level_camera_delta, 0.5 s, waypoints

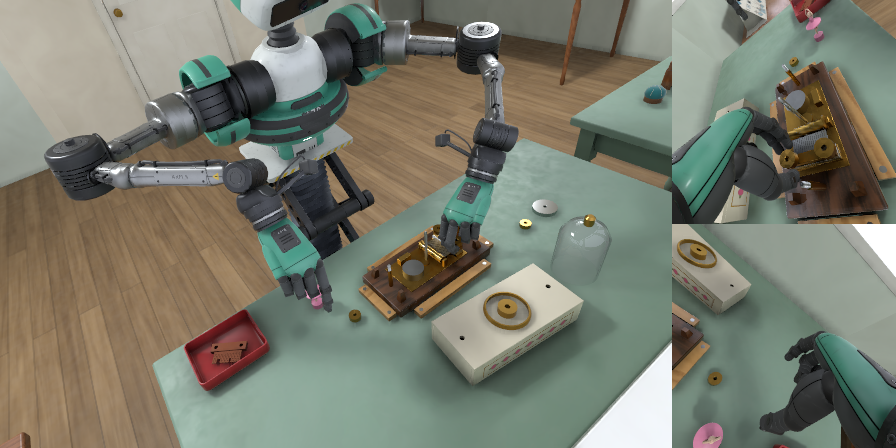R -127 526 458, -1 100 0, 57 0 -82, 54, tips 15 0 125, 15 94 125, 6 43 74, -10 40 66, -22 39 60. L 157 609 621, 1 100 1, 67 -1 75, 27, tips 15 -25 124, 23 -67 125, 6 -67 125, -10 -39 62, -22 -40 56. Base. Camera 674, -11 64 76, 99 16 0

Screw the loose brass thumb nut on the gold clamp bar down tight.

R500500500500500500501t500500500i500500500m500500499r500500499l500500500 L500500500499410500499t500499500i500500500m500500500r500499503l500500503 B500500500
